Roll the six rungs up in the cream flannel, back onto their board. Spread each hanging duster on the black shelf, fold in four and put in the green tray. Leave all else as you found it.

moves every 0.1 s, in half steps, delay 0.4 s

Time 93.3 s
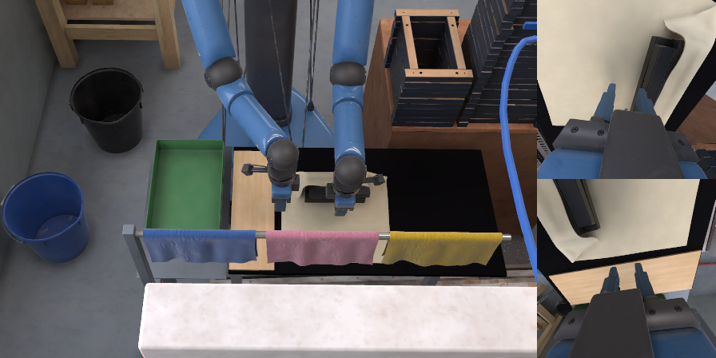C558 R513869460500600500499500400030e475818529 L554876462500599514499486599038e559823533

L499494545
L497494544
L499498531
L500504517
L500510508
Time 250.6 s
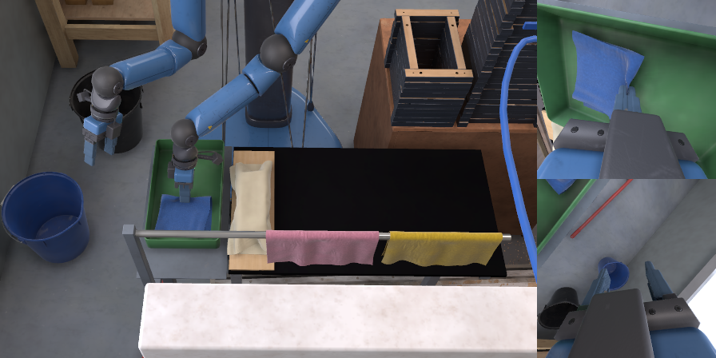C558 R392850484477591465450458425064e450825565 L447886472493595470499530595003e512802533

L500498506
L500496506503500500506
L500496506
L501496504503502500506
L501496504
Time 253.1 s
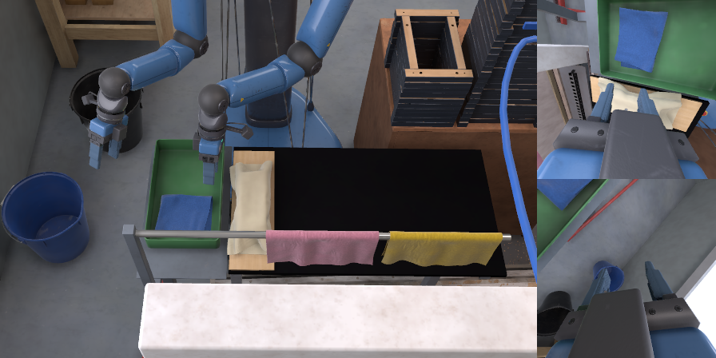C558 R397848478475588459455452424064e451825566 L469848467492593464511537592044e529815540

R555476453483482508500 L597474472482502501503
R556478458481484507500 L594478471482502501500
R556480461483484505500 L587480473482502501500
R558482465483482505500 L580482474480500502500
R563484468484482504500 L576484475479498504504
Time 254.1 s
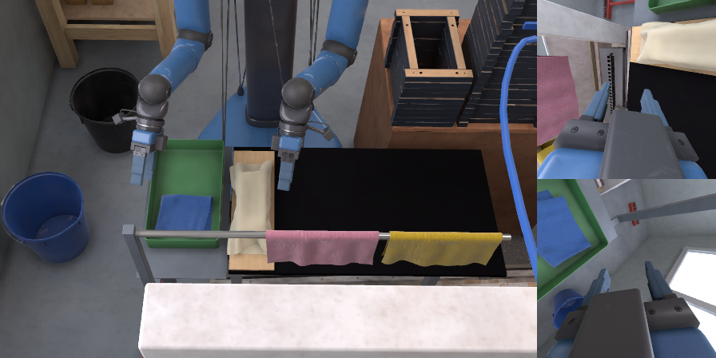C558 R427837456483568428485427434064e453825570 L517835453487575435513566574057e554824555

R608482469477474499500 L571484474470492503504
R605484472479476498500 L566486476473492504500
R598486476480476497500 L560488479474492502505
R587486478483478497500 L551490482479492501500
R571490482486484497500 L543492484482494501500
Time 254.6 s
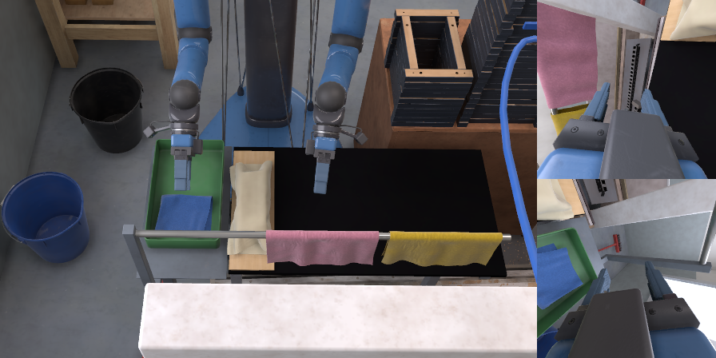C558 R455831447500551414500414449064e453825573 L538830445490555417507584555057e560825566

R551492487490488498500 L529492489487496501500
R531494492493492498500 L519496493492496500500
R516496496 L509498497
hold
hold
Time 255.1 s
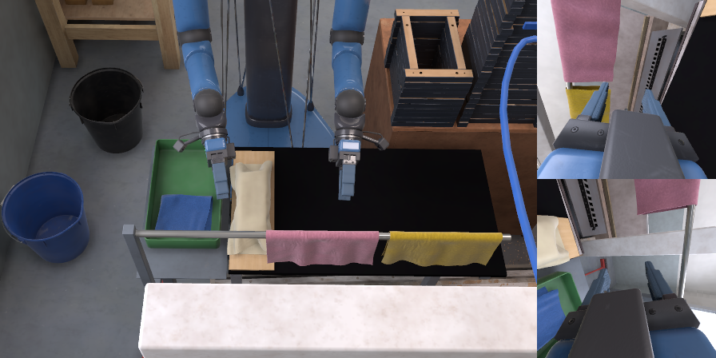C558 R479828441517537409507407464064e453825571 L553828440494537407502593537062e561825571

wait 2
R500502500
R500510500e500510500 L500508500e500510500
R499526501e500526500 L500526500e500526500
R499540501e499538501 L500540500e500538500
R500544500e500542500 L500544500e500542503
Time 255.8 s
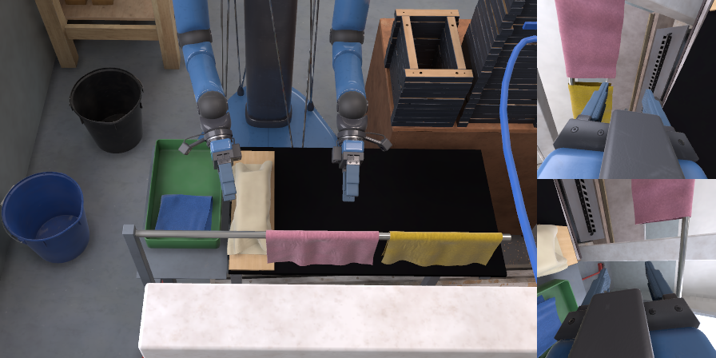C558 R482828440520534408507406466064e453825570 L554827439495534406502594534062e561825572

R500542500e500542500 L500542500e500542500
R500532500e501540499 L500532500e500540500
R500516500e500524497 L500516500e500524500
hold
hold
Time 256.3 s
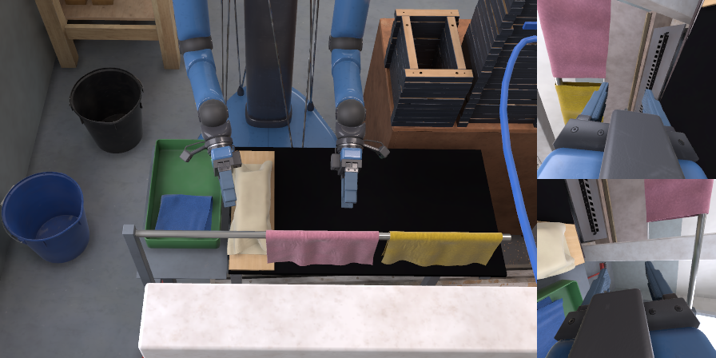C558 R482837440520534408507406466064e453833570 L554836439495534406502594534062e561833572

hold
hold
R511498497497500500500 L503498497497500500500
R526494492494504500500 L506494492493500501500
R541488486493506498500 L509492486487498501500
R553486480489508497500 L513490482484496501500
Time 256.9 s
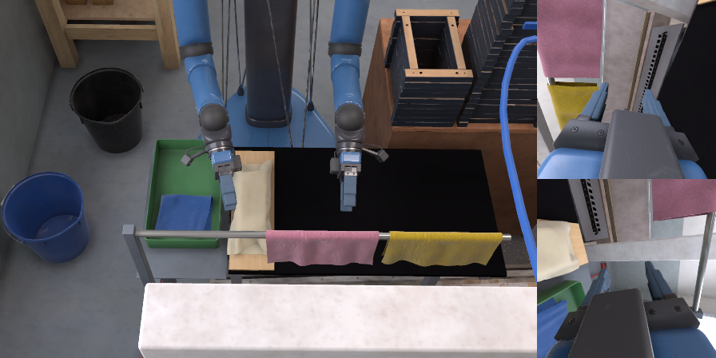C558 R482840440520534408507406466064e453838570 L554840439495534406502594534062e561838572

R561484478484510498500 L515488478480496502500
R566482476483512500500 L515484475477498502500
R560480473482510498500 L512484475477498499500
R550482475480508497500 L511486476477498499500
R533486477482506498500 L506488478479498501500
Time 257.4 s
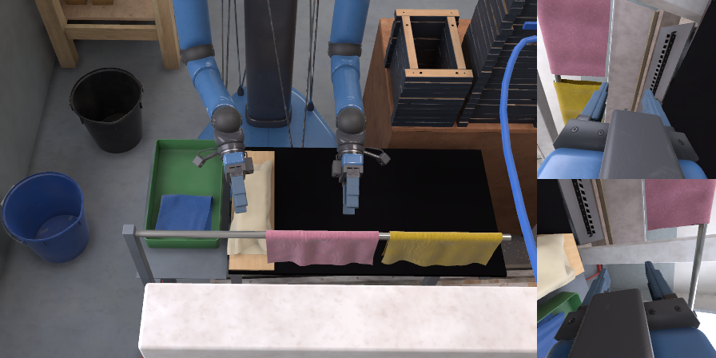C558 R490838437516528405504404472064e454838566 L556838436496526404501597526062e561838571

R520490478482504498500 L503490477479498501500
R513490479482502498500 L501490480480500499500
R509492480482502498500 L501490480482500501500
R505492479479502498500 L499490479482500501500
R503492480477500499500 L499492479482500501500
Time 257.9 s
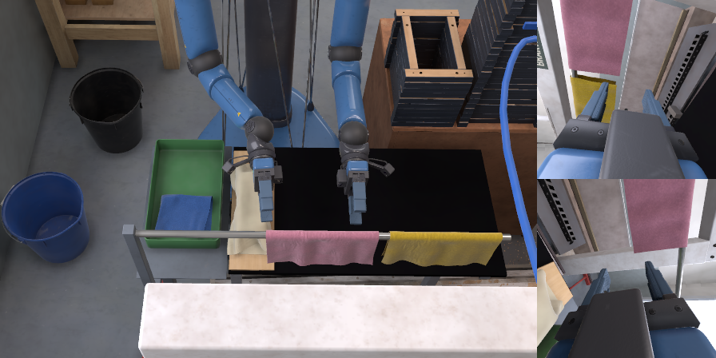C558 R505833430508512401501401489064e460837557 L559834429498505400500600505062e561838568

R503492480479500498500 L499492479482500501500
R503492480479502498500 L499494482482500498500
R502492482479500498500 L499494482483500500500
R500492483480500499500 L500494483483500500500
R500494483482500498500 L499492482483500500500
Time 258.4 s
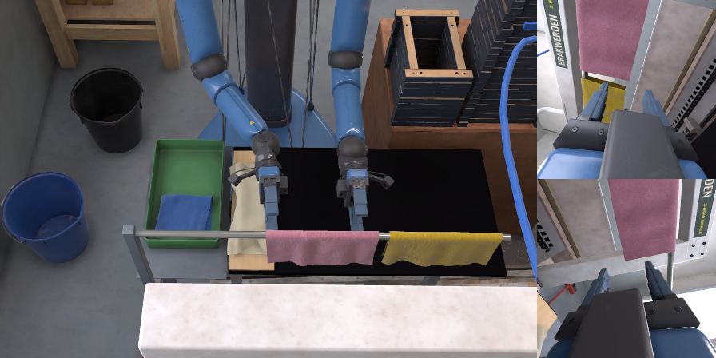C558 R507832425506494400500400506064e463836552 L559832424499488401499599488062e561838561

R499494482482500498500 L500494483482500501500
R499494482480500499500 L500494483482500501500
R498494483480500499500 L501494480482500501500
R498494483482500498500 L501494480482500501500
R499494484483500500500 L499496482483500500500
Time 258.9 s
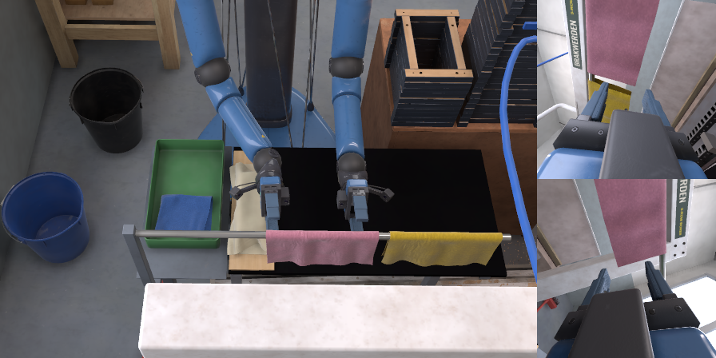C558 R508830419506475403499403525064e467833545 L559830419499472404500596472062e561837553

R500496486486500500500 L499496484486500500500
R500496489487500498500 L500496489487500501500
R499496493490500498500 L500496492490500501500
R499498496494500500500 L500496494494500500500
hold
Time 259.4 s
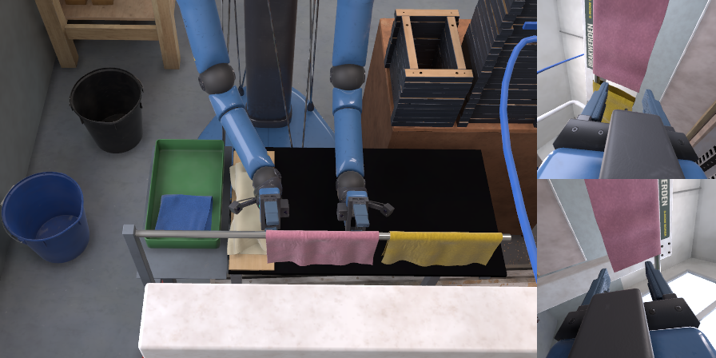C558 R507828414505457410498410543064e470829535 L559829413499454411499589454062e561834542

hold
hold
R500496494 L499498496
R500494489 L499494490
R500490483 L499490484
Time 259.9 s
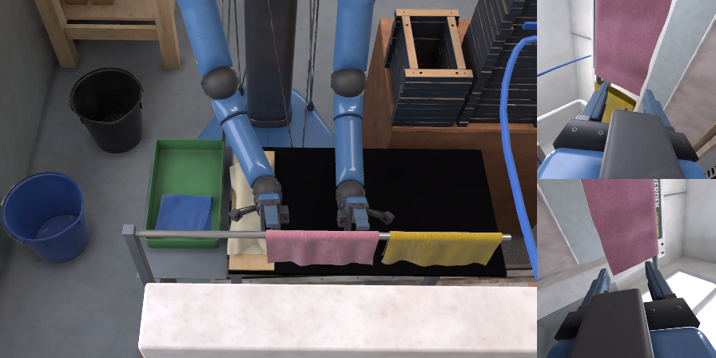C558 R507828412505450414497413550064e472826529 L559828411499447415499585447062e561832536

R501488480 L501488480
R501486477 L499486479
R501486477 L499486479
R502488482 L500490483
R502494487 L500492489
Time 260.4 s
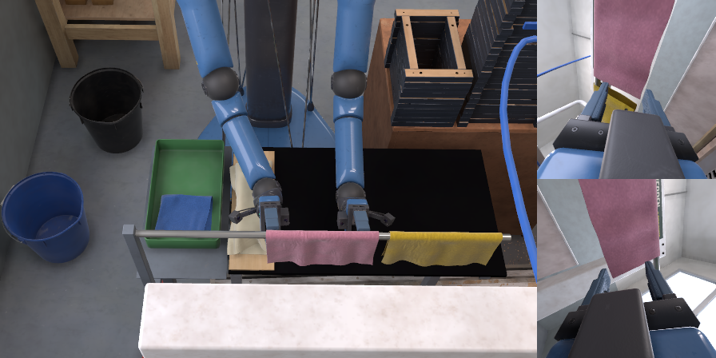C558 R507826409505450414497413550064e473825528 L559826408499447415499585447062e560831534

R500496494 L500494494
hold
hold
hold
R500500500500500500488 L500500500500500500490
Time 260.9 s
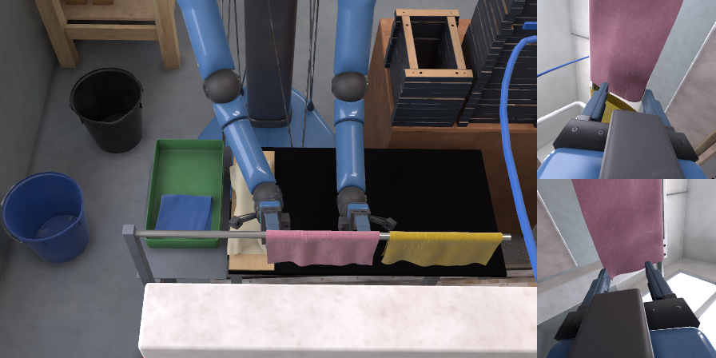C558 R508823404505450414497413550064e474822523 L559824403499447415499585447062e560829529

hold
hold
hold
hold
hold
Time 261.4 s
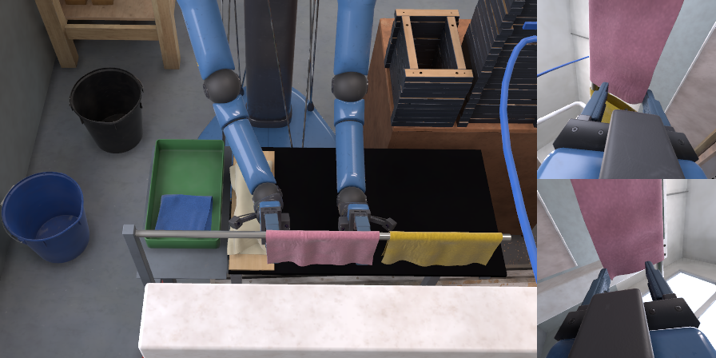C558 R507824404505450414497413550063e474822522 L559824403499447415499585447062e560829529

R500498500500500500488 L500500500500500500488
R501498499
R500500497500500500488 L500498497499500499488
R500500497
R500502497500500500489 L500502494500500500489
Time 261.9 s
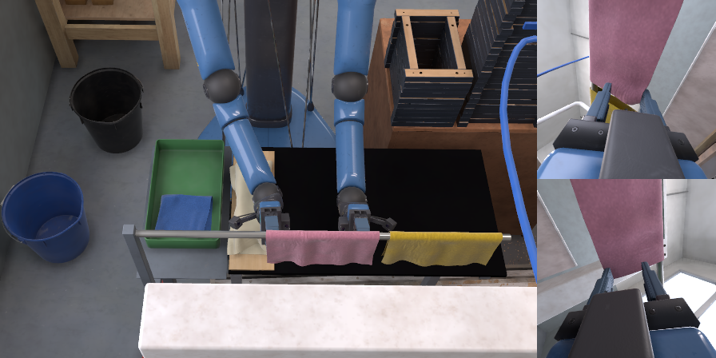C558 R507823404505450414497413550045e474822522 L559824403499447415499585447045e560829529

R500506494 L500506494
R502506493500500500491 L500506494500500500490
R502506493 L500508494
R500506497 L499504496
R499502499 L499502499
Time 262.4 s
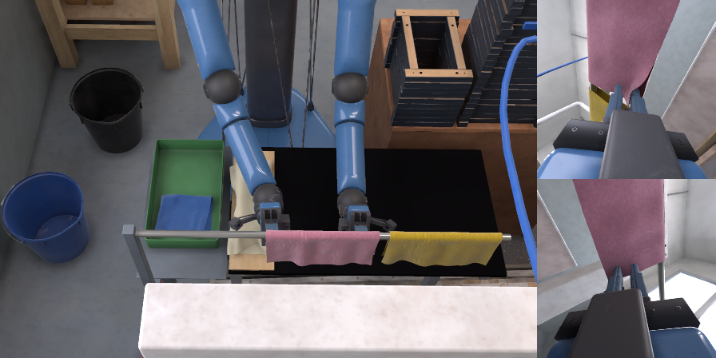C558 R508824403505450414497413550017e475821521 L559824402499447415499585447017e561828528

hold
hold
R500500500500500500494 L500498500500500500495
L501500499
hold
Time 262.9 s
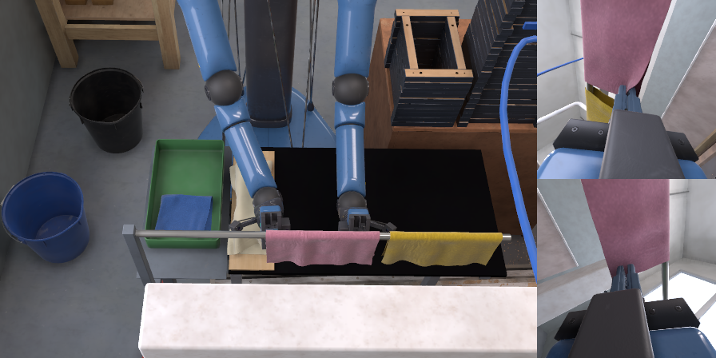C558 R508825402505450414497413550006e476819518 L559826401499447415499585447004e560827525

R500500500 L500500500
hold
hold
R500500500
hold
hold
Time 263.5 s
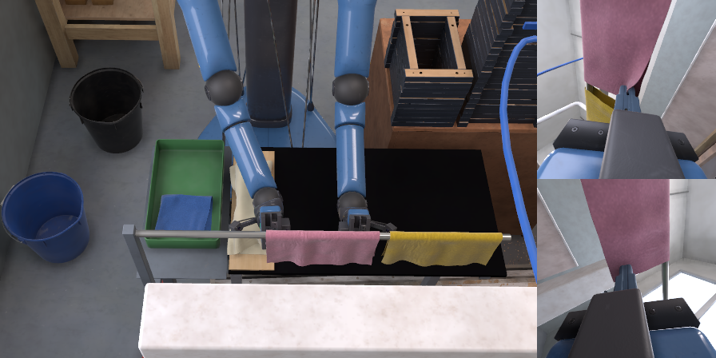C558 R508825402505450414497413550000e476818518 L559826401499447415499585447002e560827525

hold
R498502504500500500510
R500504508500500500516
R501506513
R500506514500500500525
R500504514
R498502513500500500517
R500498511
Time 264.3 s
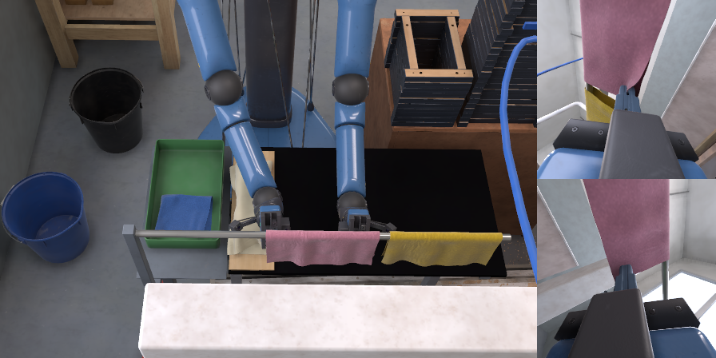C558 R508826403505450413497413550000e476819519 L559826401499447415499585447002e560827525

R500498511500500500511
R500500508
R500498508499500499511
hold
R500498506
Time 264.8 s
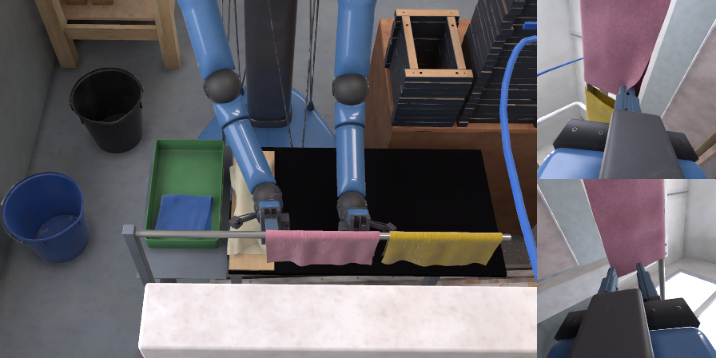C558 R507827406505450413497413550036e474822523 L559826401499447415499585447002e560827525

hold
hold
hold
hold
R500498497
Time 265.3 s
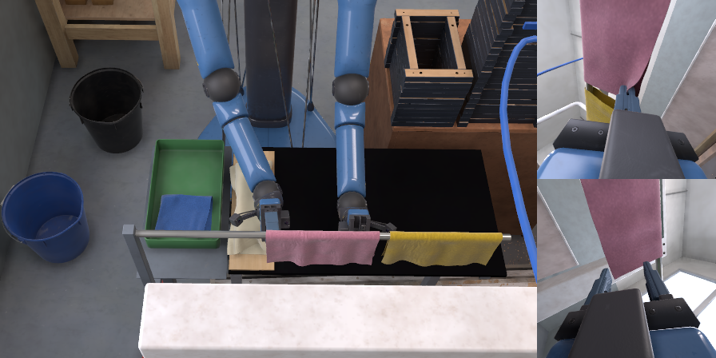C558 R507827408505450414497413550058e474824525 L559826401499447415499585447002e560827525

R499496493500500500503
R499492487
R499490484500500500504
R499490482
R499490482
R500492486
R500494492
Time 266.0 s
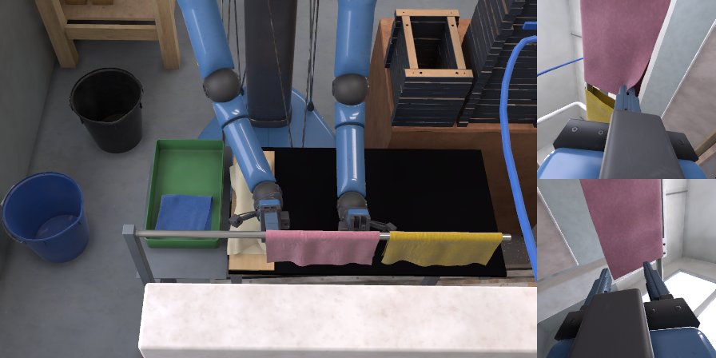C558 R507826407505450414497413550061e474823524 L559826401499447415499585447002e560827525

R499496496501500501503
hold
hold
hold
R501500501500500500489
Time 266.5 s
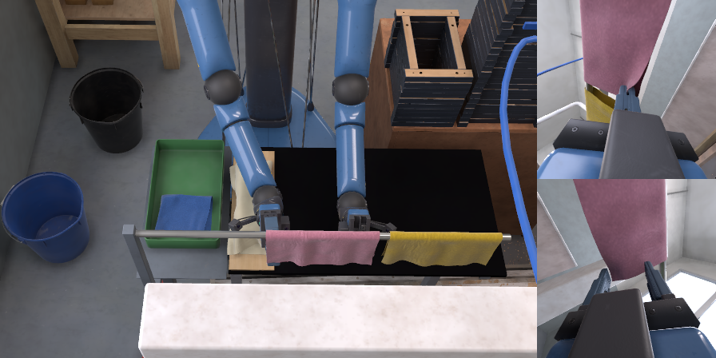C558 R507824403505450414497414550062e475820520 L559826401499447415499585447002e560827525

hold
hold
hold
hold
hold
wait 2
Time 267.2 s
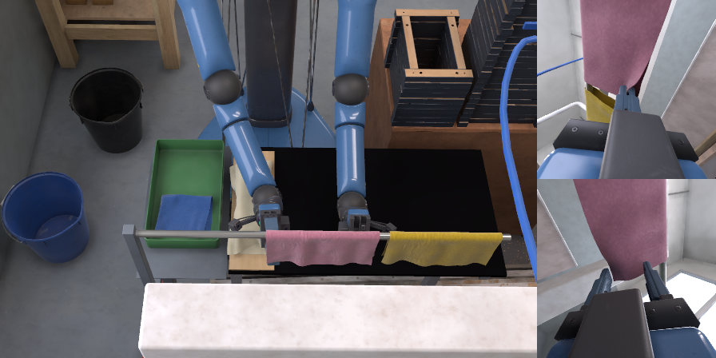C558 R507824402505450413497413550054e475820520 L559826401499447415499585447002e560827525

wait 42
R500498500500500500490
hold
hold
hold
hold
hold
R500500500500500500490
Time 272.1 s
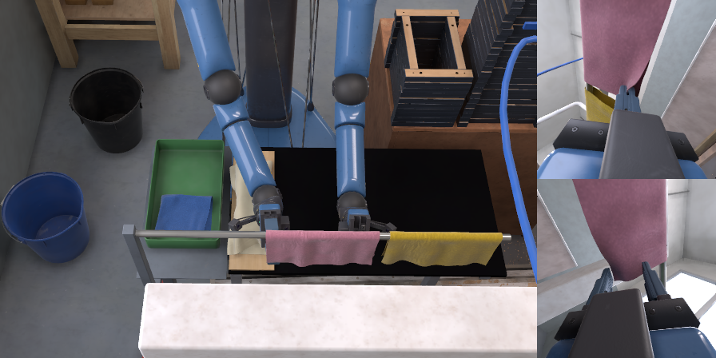C558 R507824402505450413497413550049e475820520 L559826401499447415499585447002e560827525

hold
R499498499
hold
R501500499500500500490
R500502497
R500504494497500500490
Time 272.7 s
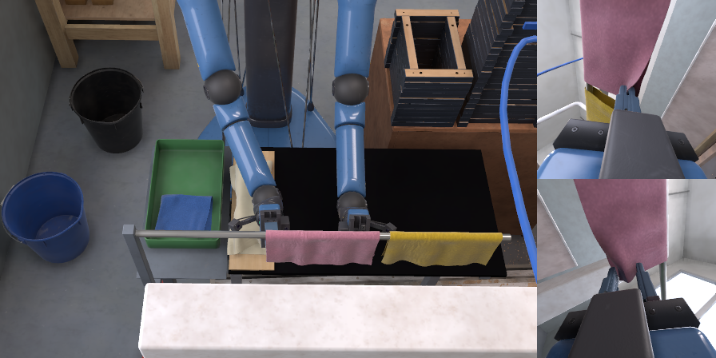C558 R507824402505450413497413550034e475820520 L559826401499447415499585447002e560827525

R500506494499500501490
R502506493500500500493
R500506494501500499493
R500502497500500500493
R499502499
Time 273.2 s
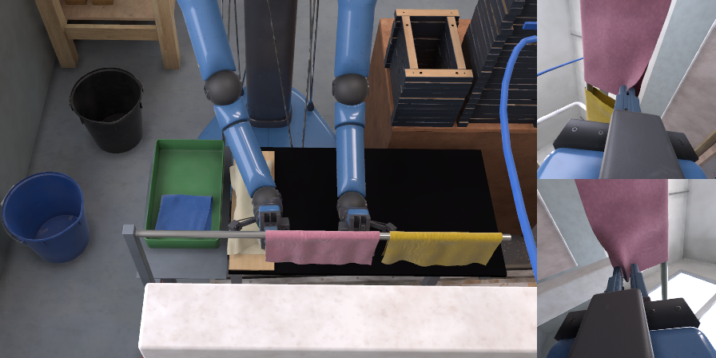C558 R507824402505450414497414550014e476818518 L559826401499447415499585447002e560827525

hold
R500498500
hold
hold
hold
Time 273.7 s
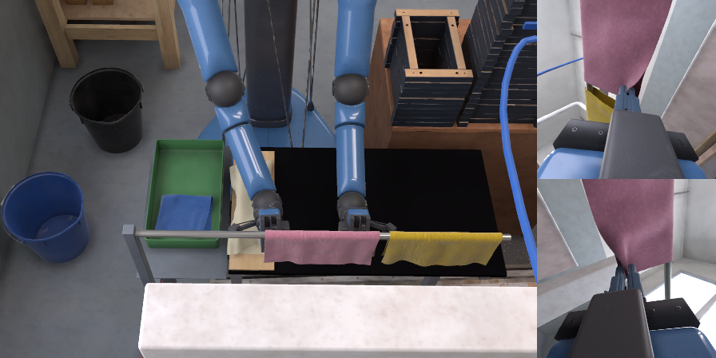C558 R507826400505450414497413550007e477816515 L559826401499447415499585447002e560827525

hold
hold
hold
hold
R501496504501500499500 L500496503
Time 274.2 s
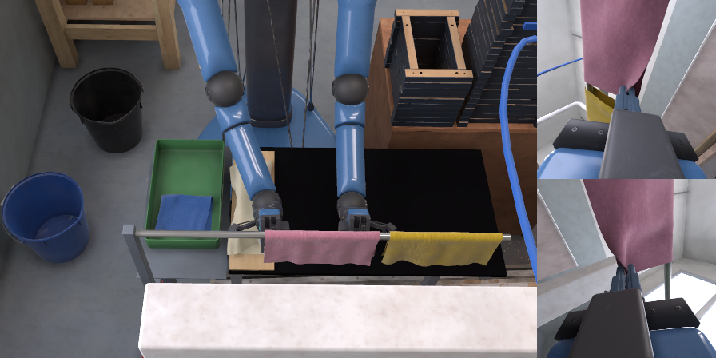C558 R507826400505450414497414550007e477816515 L559826401499447415499585447002e560827525

R501494510503500500500 L500492508503500500500
R500490517504500502500 L500488514506500500500
R499484523506500500500 L499486520508500500500
R498482527507500499500 L501482521508500500500
R498482527506500500500 L501482521508500500500
R499484523506500500500 L501484518506500500500
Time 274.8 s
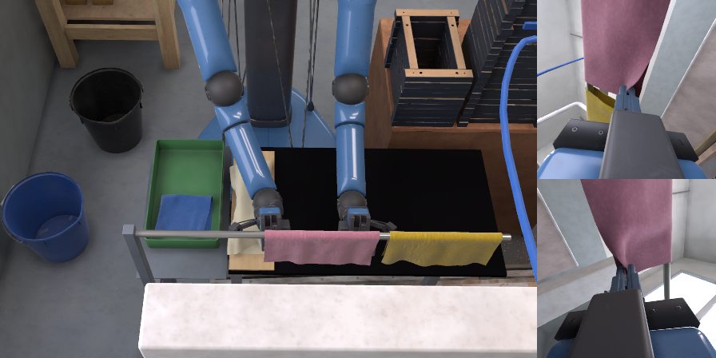C558 R508825401505450413497413549007e476818518 L559825401499447415499585447002e560828527

R501488518506500500500 L500488514506500500500
R501494510 L500494508
R500498503
hold
hold
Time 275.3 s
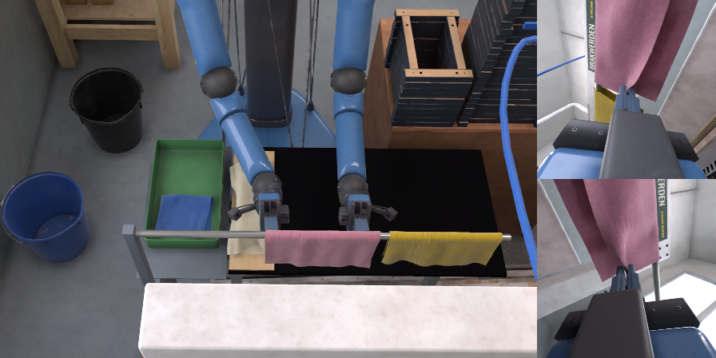C558 R507821407505456411497410544007e471827530 L559821407499454411499589454002e561832538

hold
R500494506503500500500 L500494506503500500500
R500490511506500500500 L500490511506500500500
R499486520508500500500 L499486520510500499500
R498480527513500502500 L501480527513500499500
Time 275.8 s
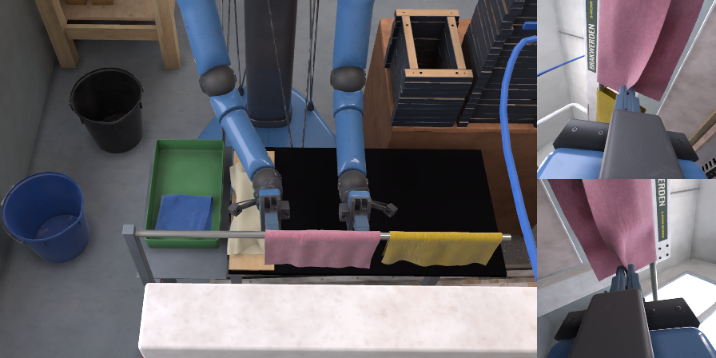C558 R507820409505457410497410543007e471828532 L559820408499456410499590456002e561833540

R498474532516500502500 L501476533517500500500
R499472537517500500500 L500472535518500499500
R499474540517500500500 L500472538518500499500
R500474538517500500500 L502474537520500501500
R500478535518500502500 L500478535520500501500
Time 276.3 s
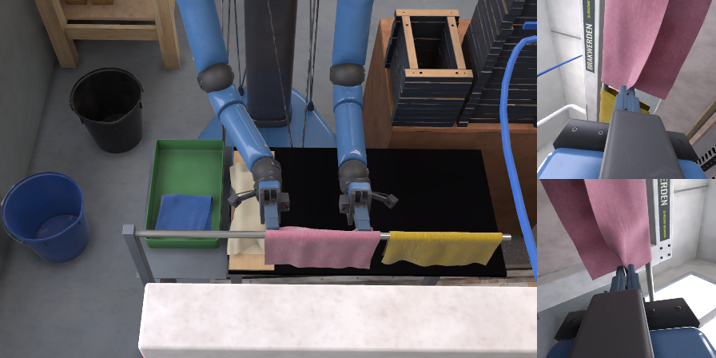C558 R507817412505464407498407536007e468831539 L559817412499462407499593462002e561835546

R501482533518500502500 L502482534518500499500
R501484533518500502500 L501484533518500499500
R501486533518500502500 L501486533517500500500
R501488533518500502500 L501486533518500499500
R501488533518500502500 L501486533520500501500
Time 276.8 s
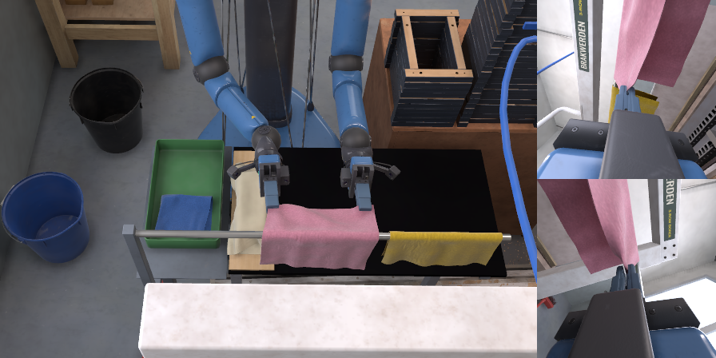C558 R507810423506480402499402520007e465835549 L559810422499480402499598480002e561837558

R501488533520500501500 L501488533520500501500
R501490533520500501500 L501490533520500501500
R501492533520500501500 L501490533520500501500
R501492530521500502500 L499492531521500499500
R501494530521500502500 L501494530521500499500
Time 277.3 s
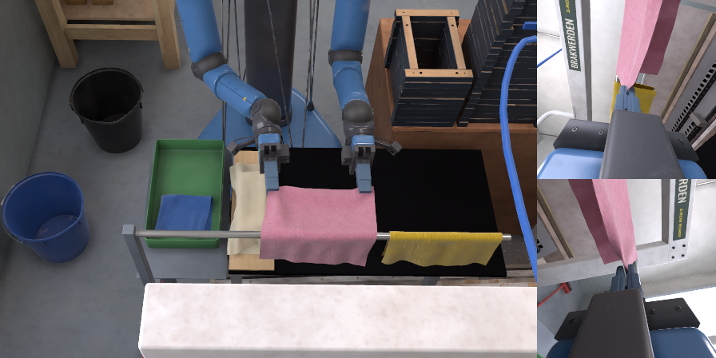C558 R507806432506497400500400503007e463836554 L559806431499497400500600497002e561838564

R499496531521502502500 L501496530521500499500
R499496531521502502500 L501498533523500501500
R501496530523500501500 L501498533524500499500
R501498530523500501500 L499498528521502499500
R501500527520500501500 L501498524520502501500
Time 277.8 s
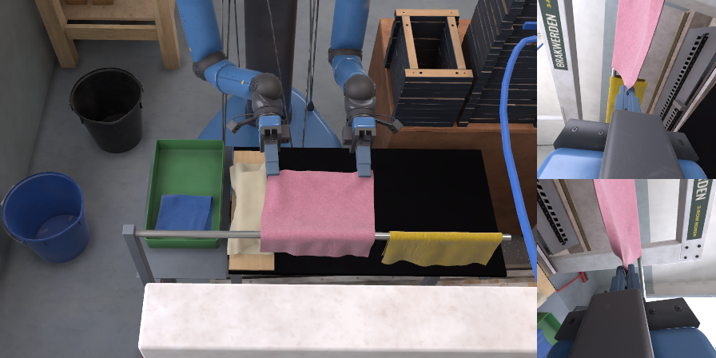C558 R507804441506517402501401483007e464836554 L560804440499517401500599517002e561838565

R499500520514500500500 L501500518517500500500
R500500511510500502500 L500498511510500499500
R500498506 L500500506504500499500
L500500503
hold
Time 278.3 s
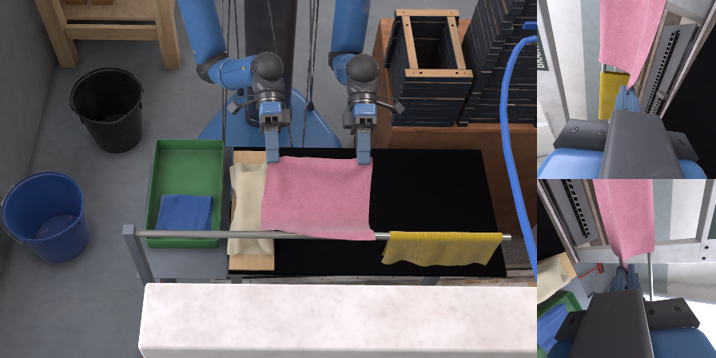C558 R507803449506536407502407464007e467835551 L560803448498536407500593536002e561838561

hold
hold
hold
hold
hold
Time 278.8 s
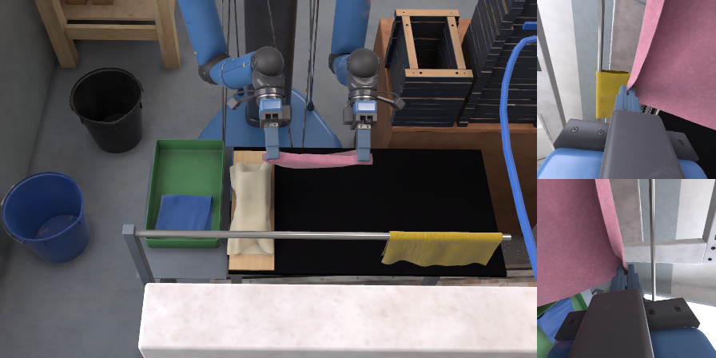C558 R507803451505540409503408460007e468835550 L560803450498540409501592540002e561837559

hold
hold
hold
hold
hold
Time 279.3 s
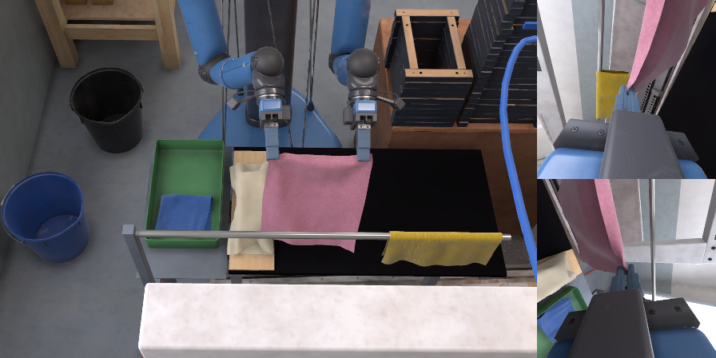C558 R507803451505540409503408460007e468835550 L560803450498540408501592540002e561837559

hold
hold
hold
hold
hold
